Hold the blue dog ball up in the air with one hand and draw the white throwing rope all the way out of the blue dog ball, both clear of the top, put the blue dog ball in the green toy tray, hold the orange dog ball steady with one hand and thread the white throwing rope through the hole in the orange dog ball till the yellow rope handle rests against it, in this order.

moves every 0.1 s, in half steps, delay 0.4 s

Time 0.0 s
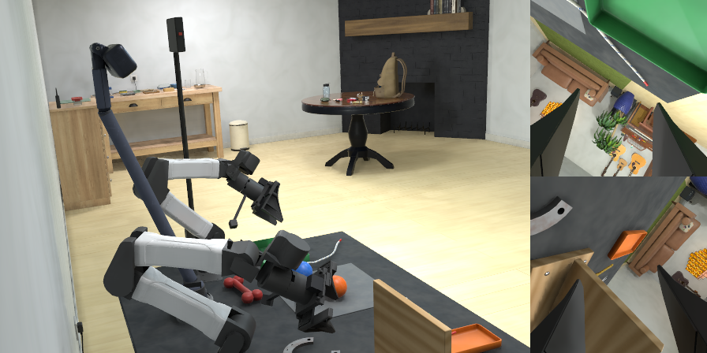C514 R526652533584550519518440578075 L501654685578563499475533591075

hold
L500500498503506504500
L501500492507514507500
L501498480514530512500
L505490467522548513500
L512478454532570514500
L514470445540588514500
L515470435544604512500
L514468429544614508500
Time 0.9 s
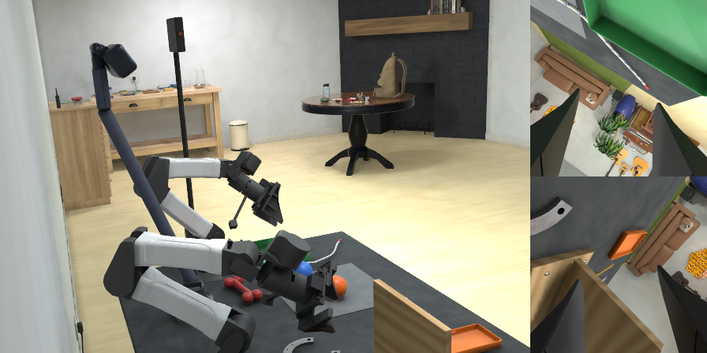C514 R526652533584550519518440578075 L501654684576565495478532592075

L508474428541618506500
L504482429539622503500
L502490429534624499500
L502498429530628496500
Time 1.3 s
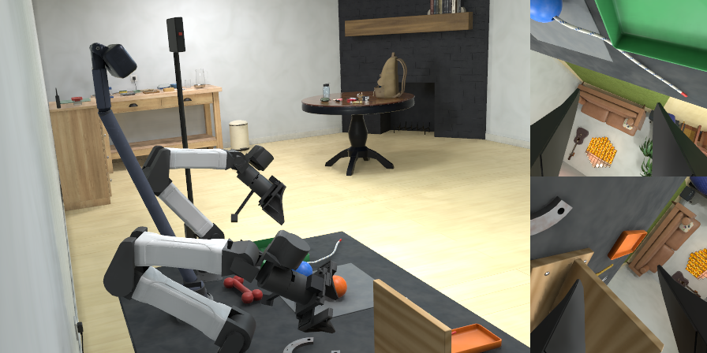C514 R526652533584550519518440578075 L504651676569570480506521597075

L506508428525630492500
L510518428519630489500
L514524427512632484500
L516528427506632483500
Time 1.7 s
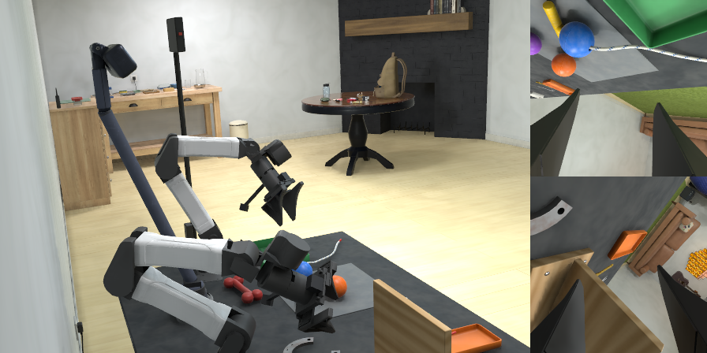C514 R526652533584550519518440578075 L508647664548578460561503579075

L516530427499626482500
L514534427493618481500
L509540436491598481500
L506544447490576483500
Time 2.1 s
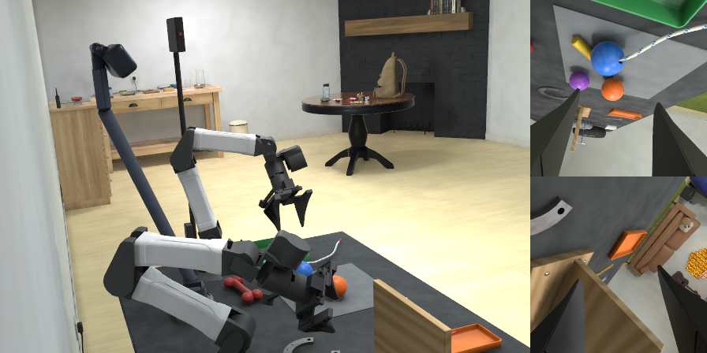C514 R526652533584550519518440578075 L510649655522583448595495532075

L504542459492552487500
L504536471493530491500
L501530480
L500522486
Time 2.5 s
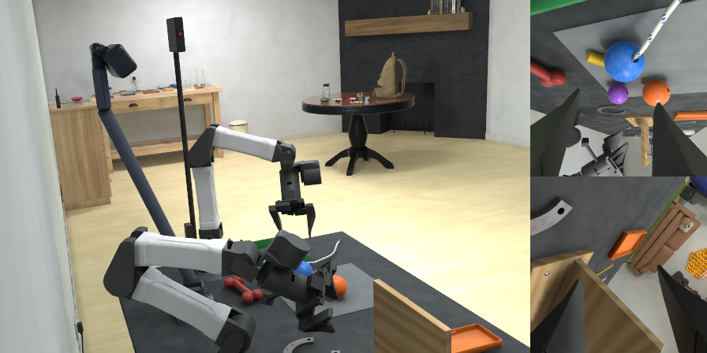C514 R526652533584550519518440578075 L513654646499583444598491484075

hold
hold
hold
L499516490496504503500
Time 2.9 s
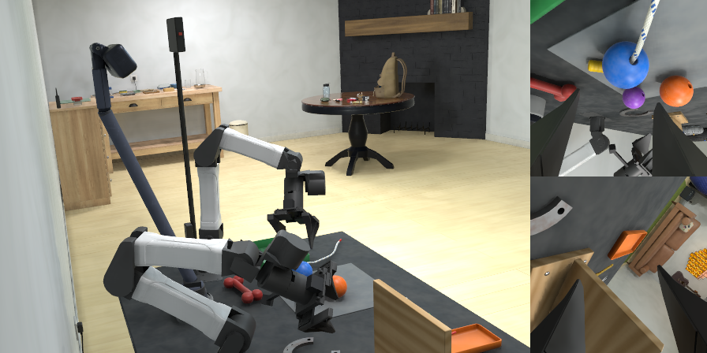C514 R526652533584550519518440578075 L513660641489582444590485460075

L500524488496506501500
L504540485
L506556483496506501500
L507566481
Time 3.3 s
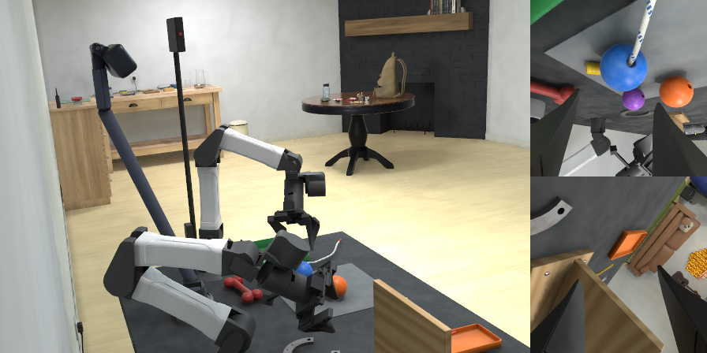C514 R526652533584550519518440578075 L514661641490582444590483459075

L509572477496502501500
L508568471
L507562467
L507554465
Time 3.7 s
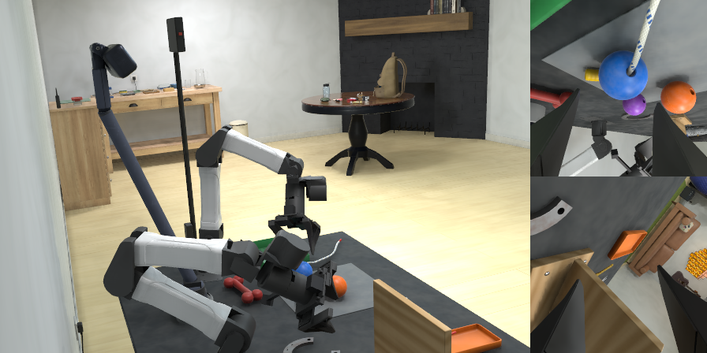C514 R526652533584550519518440578075 L514665640489582444589484458075

L505546467
L504538473
L501528478
L500520484496498503500
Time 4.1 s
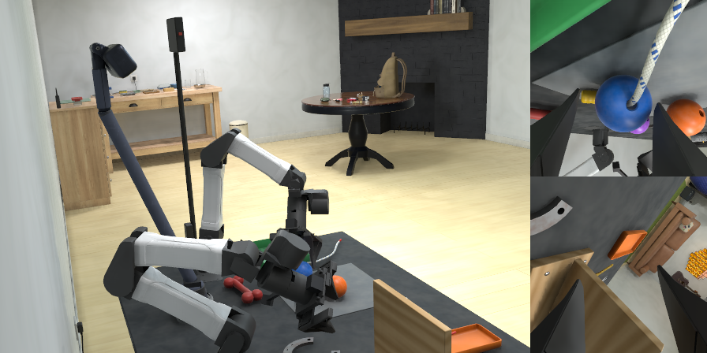C514 R526652533584550519518440578075 L514674637487582444589484457075

hold
hold
L497514490496500503460
L497514490496500503460
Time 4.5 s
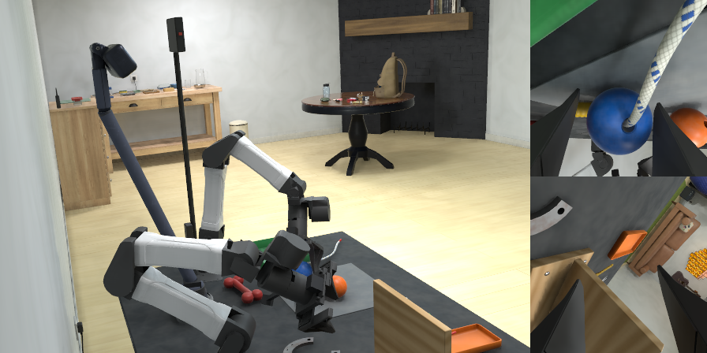C514 R526652533584550519518440578075 L515678635489582444589483457075

L497512490496500503460
L493514493497500505490
L493514493497500505490
L493514493497500505490
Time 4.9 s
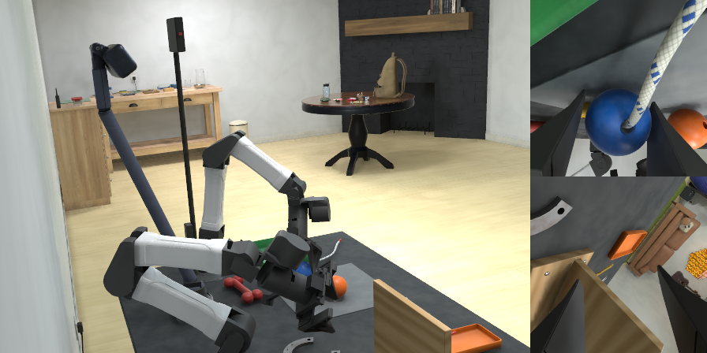C514 R526652533584550519518440578075 L516678634490582443589482458059

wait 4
R498492500500502502500 L492506497497496508500
R498480502501502506500 L492498499496492513500
R497456505 L492488499493486519500
R495424509 L491476495490480526500
R494390517 L495452493486472526500
R489370522 L504428487481464523500
R484364529501502504500 L516408484480456513500
R480368533501502506497 L524390482478450503500
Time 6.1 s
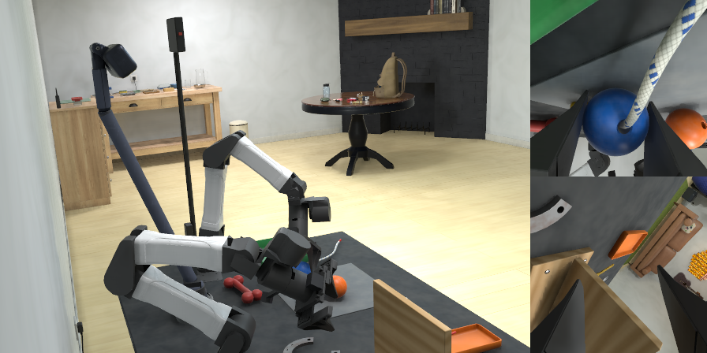C514 R526649534584551519519441578075 L515678635489581443590484460059

R479380539499498506500 L526376484480446491500
R480396543499496504500 L526370486483442480500
R485410551496492503500 L533364487482438472500
R490418560495490497494 L535364487477434467500
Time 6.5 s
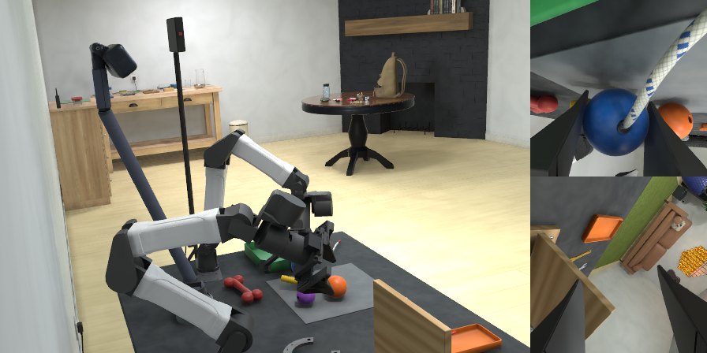C514 R527631537585548521515440579075 L515674635489578439596492472059

R498416571497488490500 L533364489473432467500
R503410580500486484500 L535364491467432468500
R506410584503486479500 L541362492461434467500
R507414588505488479494 L546364493454438464500
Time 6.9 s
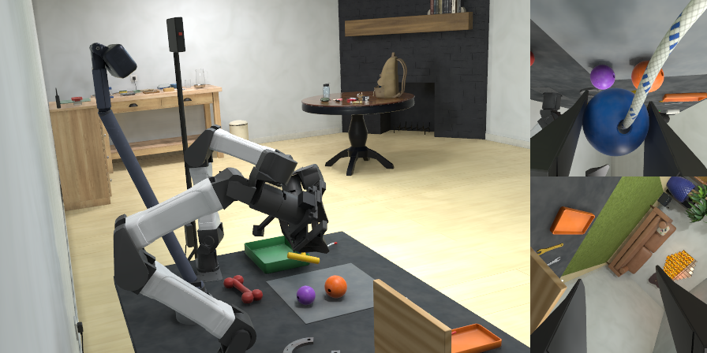C514 R525609548585545528505440580066 L519654634514573433598481499059

R503418592507486479500 L545366491449442465500
R500420599509486477497 L545368490442446464500
R495424604509484477500 L543362488436452463500
R489426609508484475497 L543356490432458461500
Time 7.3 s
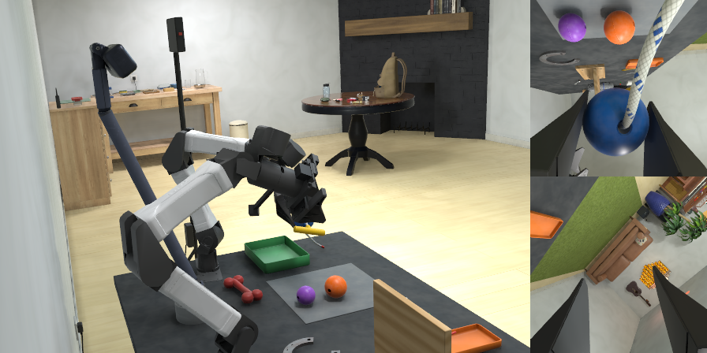C514 R523598562583540539491441580060 L522636633543560433590468530059

R487424609510484474500 L542350496427462458500
R489420609515482476497 L544346500423466458500
R490420611517480477500 L546352499421472459500
R492422614519476479500 L548358497422478461500
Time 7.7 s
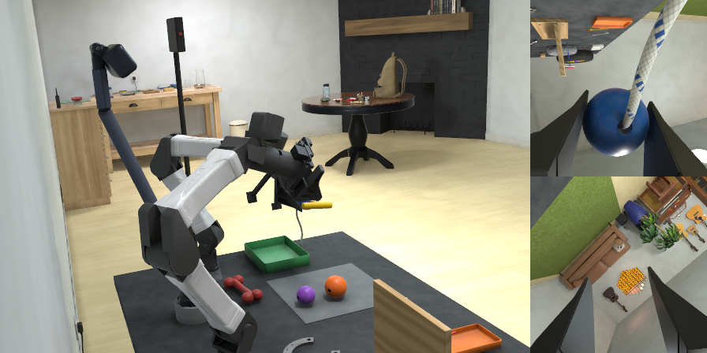C514 R521590577580533550476442578054 L526622632566538435575466557059

R500424615519476479500 L542360498422486461500
R512428609520476481496 L536364501426490460500
R522436596518478481500 L529376504432494463500
R525444579518478483500 L519390505443496466500
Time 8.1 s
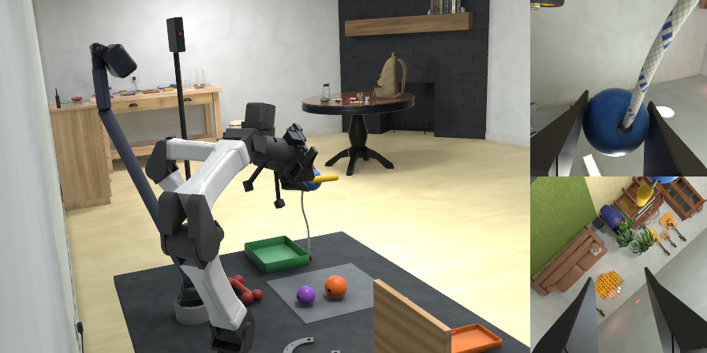C514 R518582594576525560463441572051 L531607632579509439561477576059

R523452559516480486500 L509408505455498470500
R522456539 L503428508
R514460526 L499446508477498481500
hold
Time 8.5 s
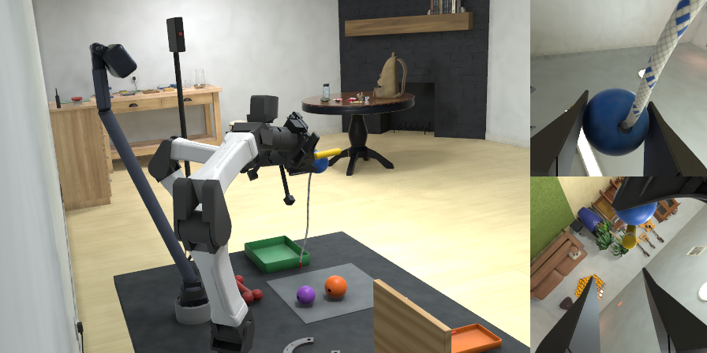C514 R520576609571517568452440564047 L536594631581482444556493583059

hold
hold
hold
hold
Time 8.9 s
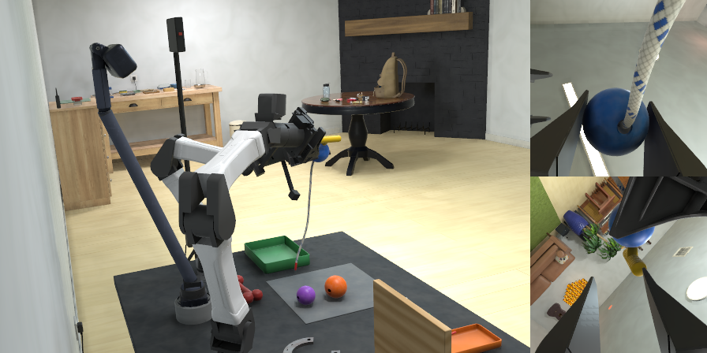C514 R522574614567512573447439559047 L537586630578468447556500583059

R505484505505498495500
hold
hold
R507486503
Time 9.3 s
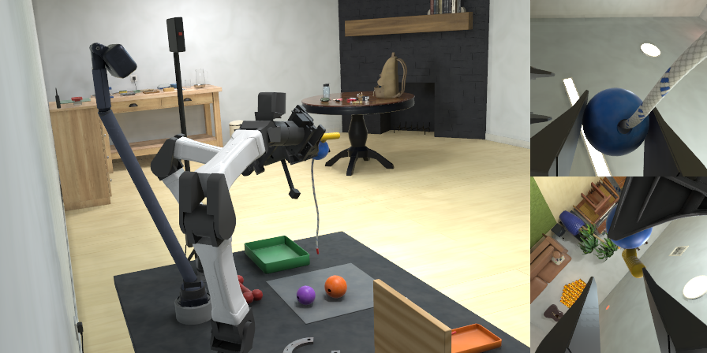C514 R522572615567511574446439558047 L537585630578466447556501583059

hold
hold
R505490505504502499500
R503488508508506501500
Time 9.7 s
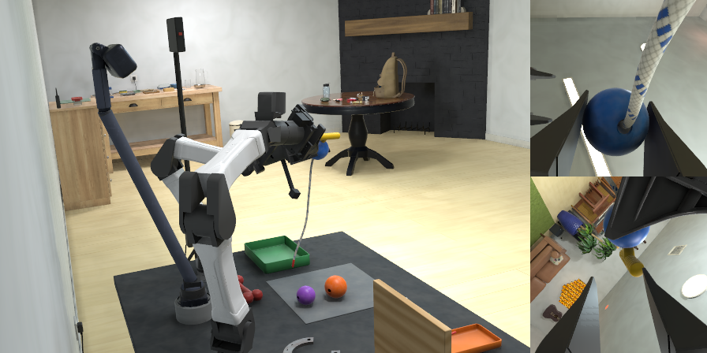C514 R522572615566510574445439557047 L537585630578466447556501583059

R504482514513512504500
R507476519519520505500
R510470527523526509500
R515464532527530508500
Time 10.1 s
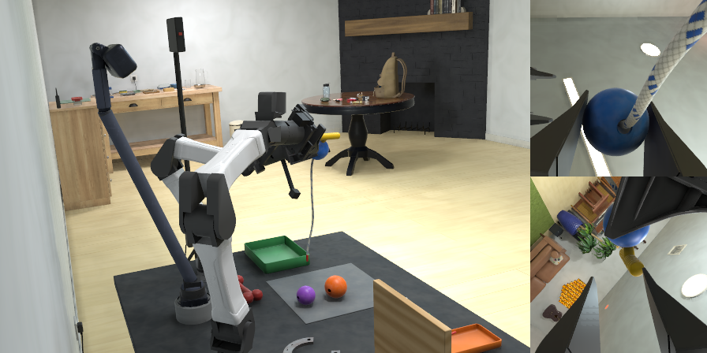C514 R522572615566510574445438557047 L537585630578466447556501583059

R529460530529530508500
R540460529527528506500
R547466530521522503500
R547474534514512500500
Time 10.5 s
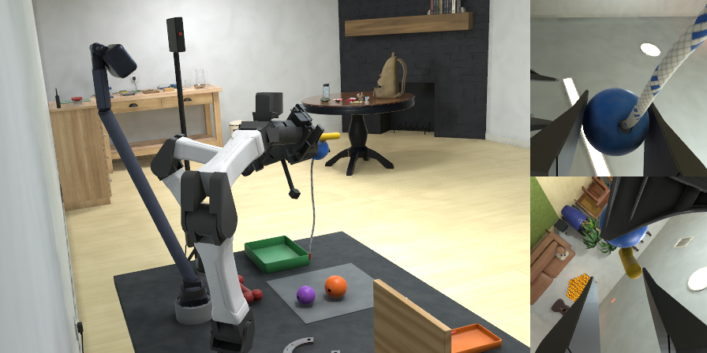C514 R522571617571509570451435558047 L537585630578466447556501583059

R543482534510506497500
R541488531
R538488525
R529484520
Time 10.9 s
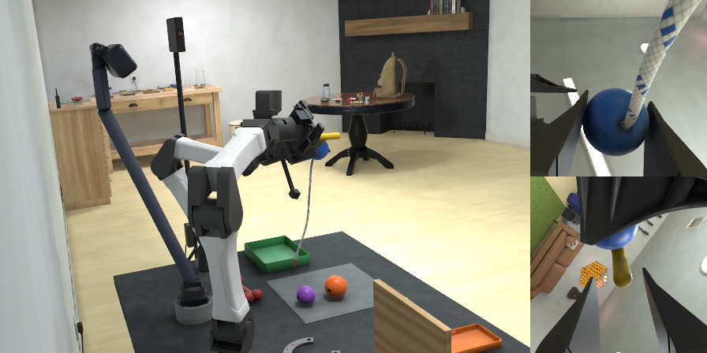C514 R526569622578506563459429557047 L537585630578466447556501583059

R518480516
hold
hold
R507482507506498497460
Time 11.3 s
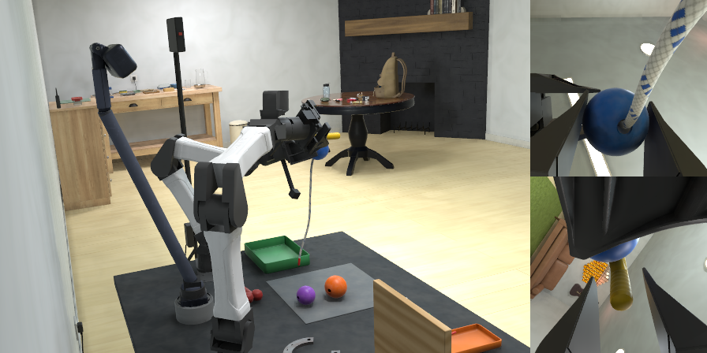C514 R531569626579505561460429558047 L537585630578466447556501583059

R507484505506498497460
R509486505504500497464
hold
hold
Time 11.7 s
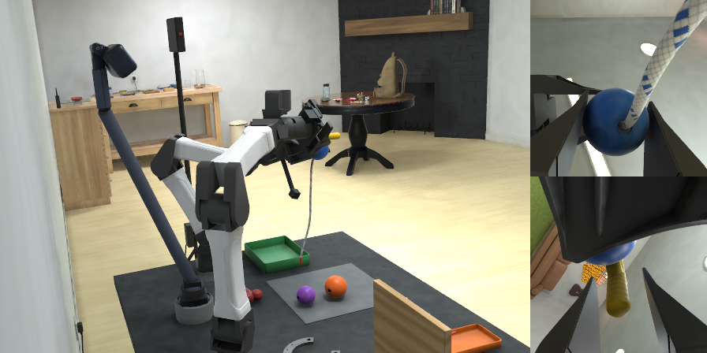C514 R532569627579504561460428557046 L537585630578466447556501583059

hold
hold
hold
hold
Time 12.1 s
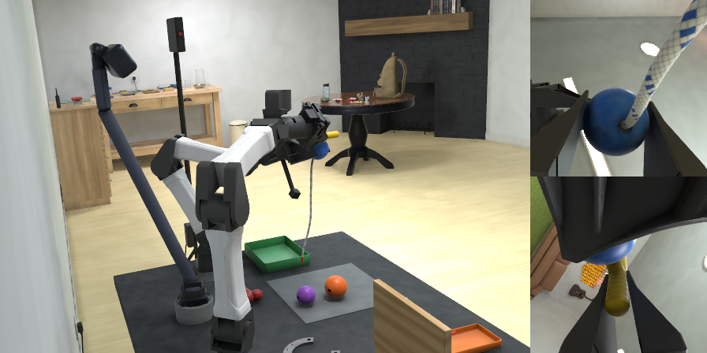C514 R532568627579504562460428556017 L537585630578466448556501583059

R507488503504500499500 L501488508
R512490498502502502500 L495480511495496493500
R517490492501504504500 L488472512494496489500
R520480487498502502500 L486470512
R521470481496500501500 L485472510
R520452471495498497500 L491486505497498492500
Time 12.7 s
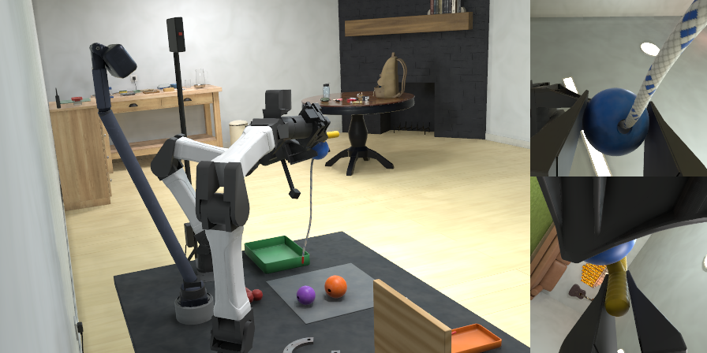C514 R532568627579504562460428556017 L537585631578465448556501583059

R516434457493500491500 L496502499499502496500
R503412439491502481500 L495510495501504496500
R485396425490506469500 L495512491503504495500
R467386414486508460500 L494514489505504495500
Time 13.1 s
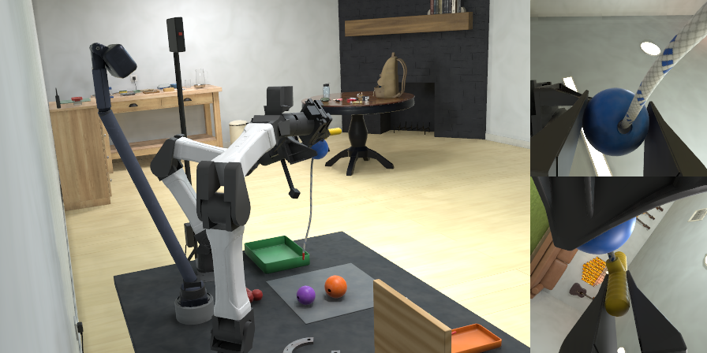C514 R534566625579504561460428556017 L536585631578465448556501583059

R454380404485510452500 L494516489505504495500
R442366389486512445500 L496516488505504495500
R432352380491514441500 L496518488504506497500
R432348376493514438500 L498522488504506497500
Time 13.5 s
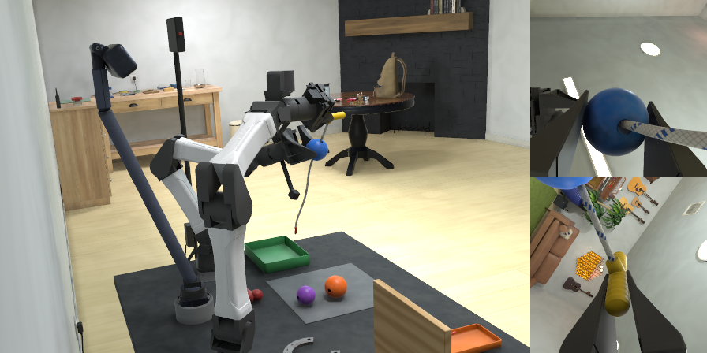C514 R535553619580498560456430557017 L536586630578466447556501583059

R438354378495516438500 L498526488504506497500
R445368385493514440500 L500540488504506497500
R450388394492512445500 L500552488506506499500
R460410403489512449500 L502566484506506499500
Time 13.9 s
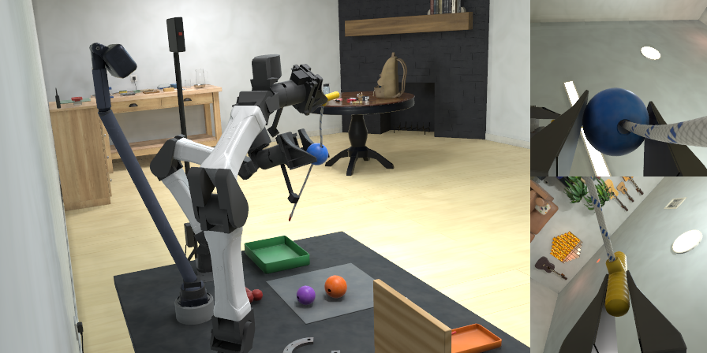C514 R529539608580486559444445562017 L536589629577468446557500582059

R467428410487512453500 L499576482506508499500
R465436412487512453500 L495580479506508497500
R465438412488510455500 L491582479506510497500
R461444411488508457500 L489580479505510495500
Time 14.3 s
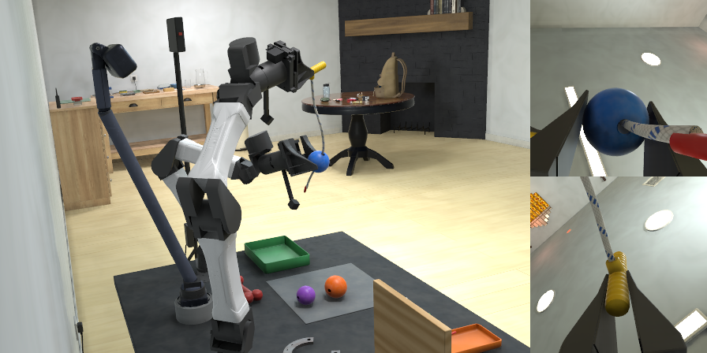C514 R521522593576468556436463567017 L536595628577471444559500581059

R463444410488508459500 L489574479505510493500
R464450418489508463500 L491564481503508492500
R466456432489506467500 L491552481503508490500
R471466450490504473500 L492530485
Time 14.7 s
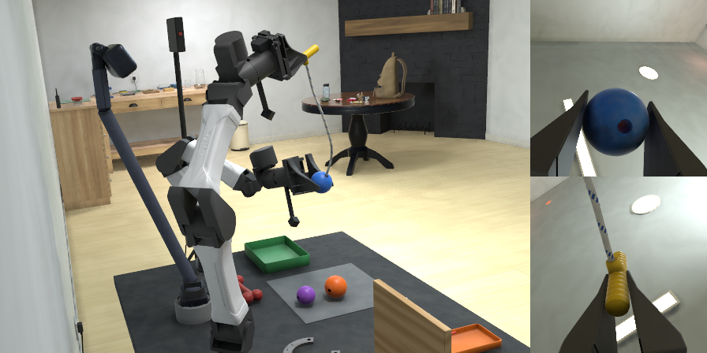C514 R517514581572457554434479572017 L537611626577478441561501579059

R479478465491502479500 L494508489500506486500
L495488493
hold
R494498499
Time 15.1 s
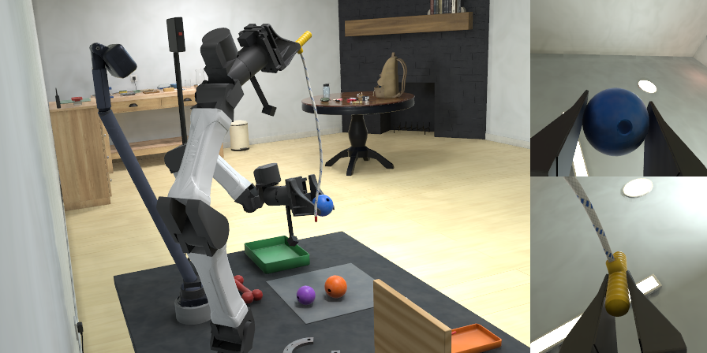C514 R512507569567447552435492575017 L536626624577485438563502577059

hold
hold
hold
hold
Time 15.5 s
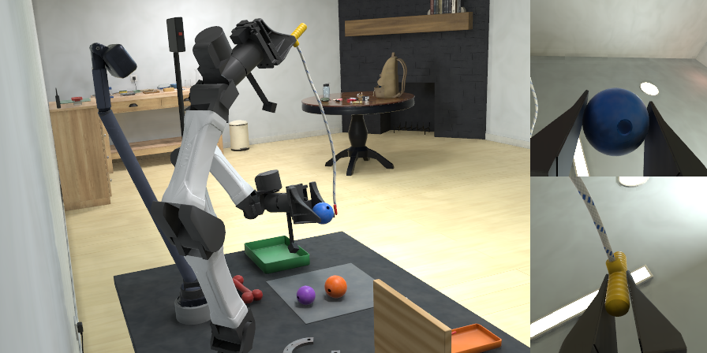C514 R510505564564443552436498576017 L536629623575484436565501576059

R497496494497500496500
hold
hold
hold
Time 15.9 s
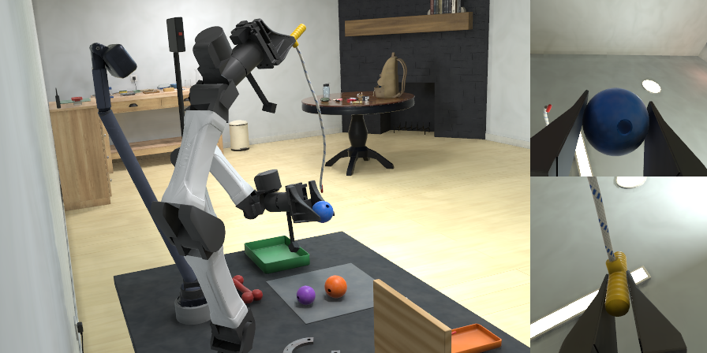C514 R510505565563444554435499576017 L536629623575483436565500576059

hold
R495496495
hold
hold
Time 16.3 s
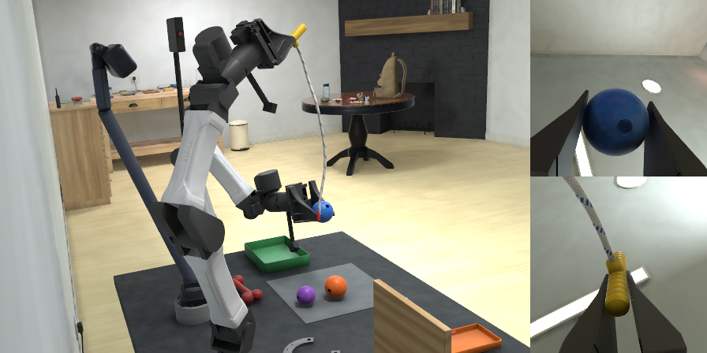C514 R510505565563444554435500576017 L536629623575483436565500576059

hold
hold
hold
hold
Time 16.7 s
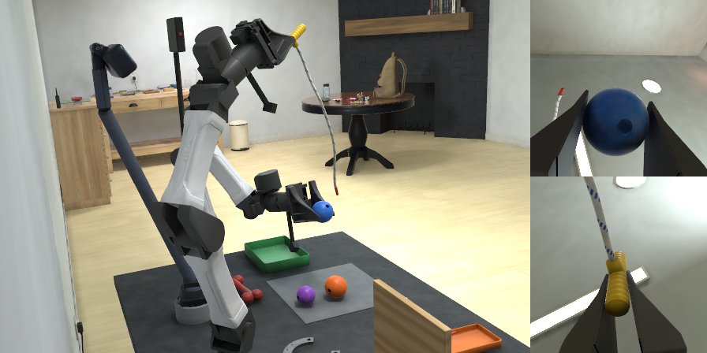C514 R510505565563444554435500576017 L536629623575483436565500576059

hold
hold
hold
hold
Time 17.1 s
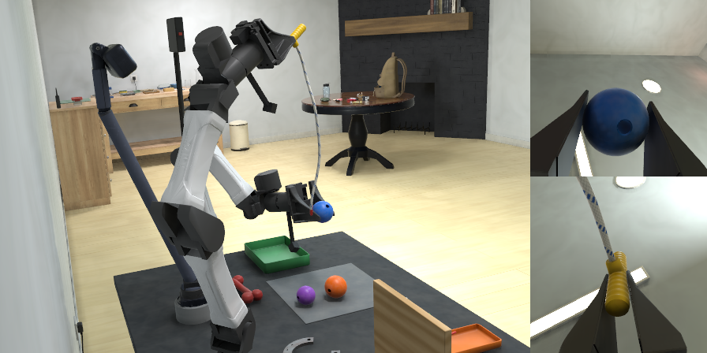C514 R510505565563444554435500576017 L536629623575483436565500576059

hold
hold
hold
hold
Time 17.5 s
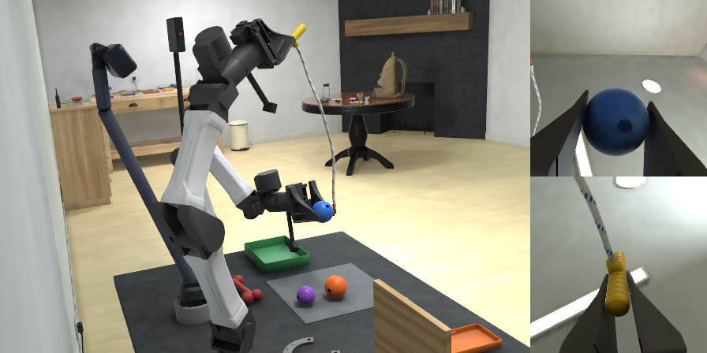C514 R510505565563444554435500576017 L536629623575483436565500576059

hold
hold
hold
hold
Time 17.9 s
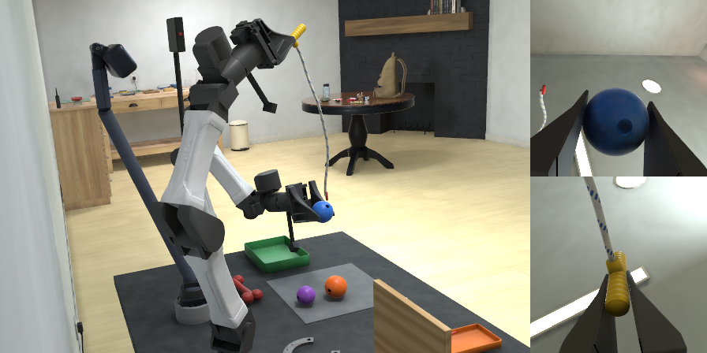C514 R510505565563444554435500576017 L536629623575483436565500576059

hold
hold
hold
hold
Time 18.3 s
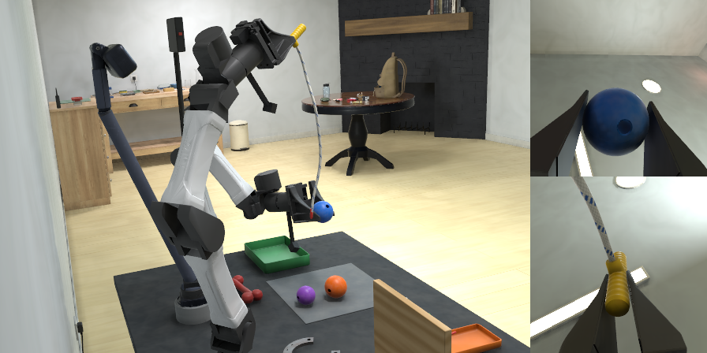C514 R510505565563444554435500576017 L536629623575483436565500576059

hold
hold
hold
hold
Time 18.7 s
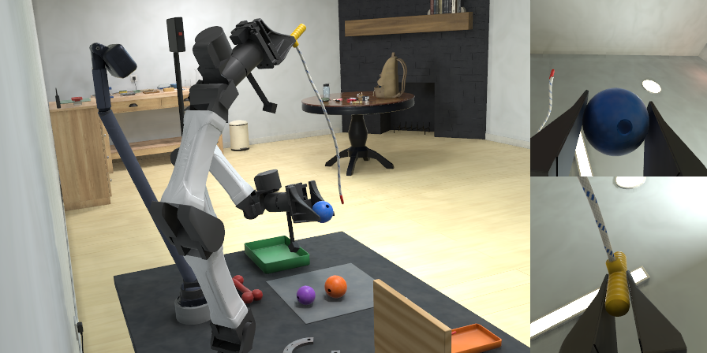C514 R510505565563444554435500576017 L536629623575483436565500576059

hold
hold
hold
hold
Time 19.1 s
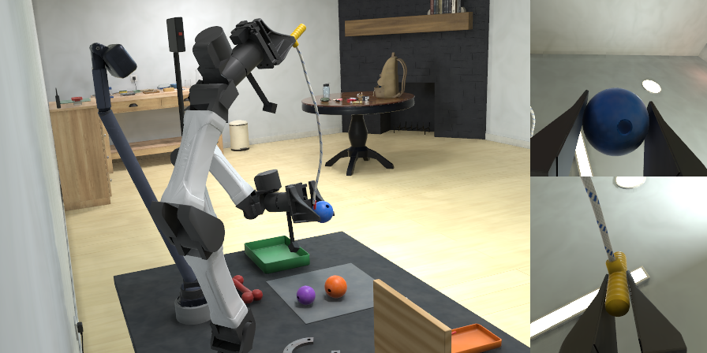C514 R510505565563444554435500576017 L536629623575483436565500576059

hold
hold
hold
hold
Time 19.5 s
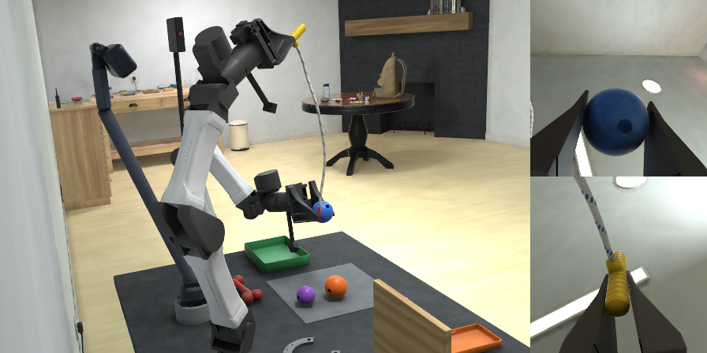C514 R510505565563444554435500576017 L536629623575483436565500576059

hold
hold
hold
hold
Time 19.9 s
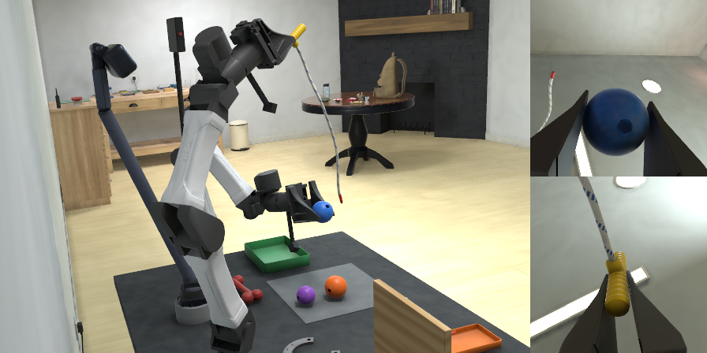C514 R510505565563444554435500576017 L536629623575483436565500576059

hold
hold
hold
hold
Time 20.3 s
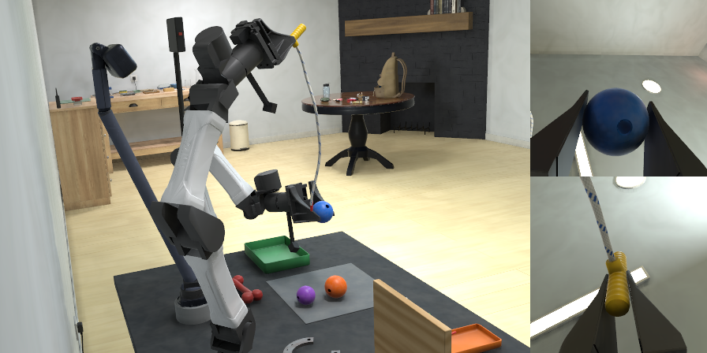C514 R510505565563444554435500576017 L536629623575483436565500576059

hold
hold
hold
hold
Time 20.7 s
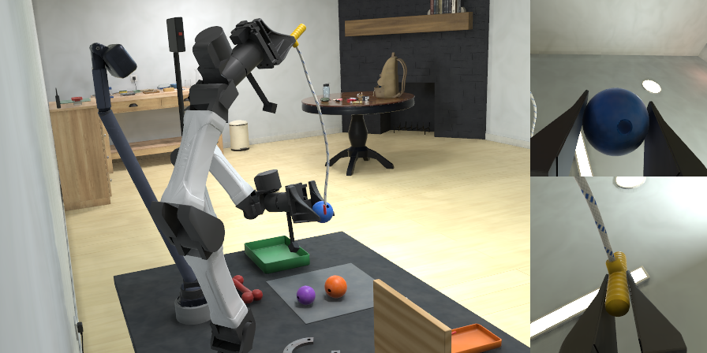C514 R510505565563444554435500576017 L536629623575483436565500576059

hold
hold
hold
hold
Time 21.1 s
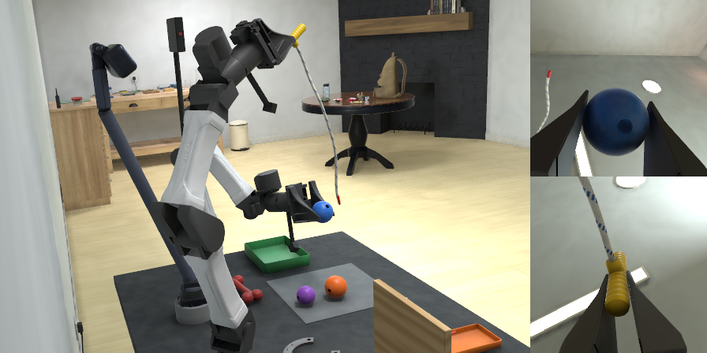C514 R510505565563444554435500576017 L536629623575483436565500576059

hold
hold
hold
hold
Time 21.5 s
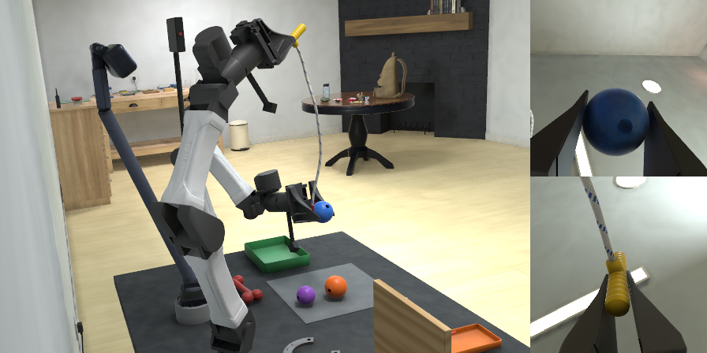C514 R510505565563444554435500576017 L536629623575483436565500576059

hold
hold
hold
hold
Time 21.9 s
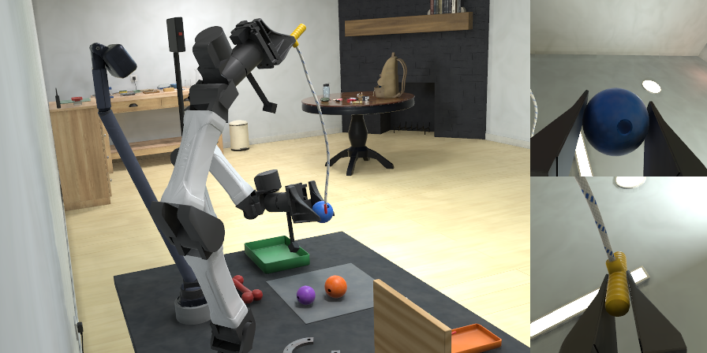C514 R510505565563444554435500576017 L536629623575483436565500576059

hold
hold
hold
hold
